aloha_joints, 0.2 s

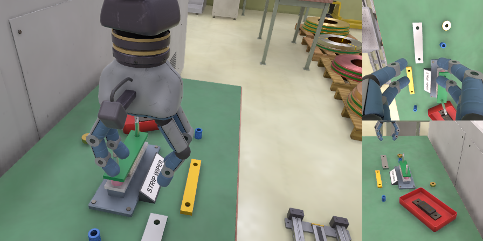R joints 15 5 129 0 45 -14, 669 -95 174, 1 0 -100, 100 -1 1, 51, tips 19 -34 146, 18 33 146, -18 33 146, -18 -33 146. Torso joints 340. Base. Camera 578 184 433, 12 -83 -54, -98 -19 6
[0.256, 0.089, 2.254, 0.000, 0.791, -0.251, 0.40, 0.019, -0.034, 0.146, 0.018, 0.033, 0.146, -0.018, 0.033, 0.146, -0.018, -0.033, 0.146, 0.340, 0.000, 0.000, 0.000]

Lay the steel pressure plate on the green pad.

[0.208, 0.131, 2.347, 0.013, 0.658, -0.204, 0.40, 0.019, -0.034, 0.147, 0.018, 0.033, 0.146, -0.018, 0.034, 0.146, -0.018, -0.034, 0.146, 0.340, 0.000, 0.000, 0.000]
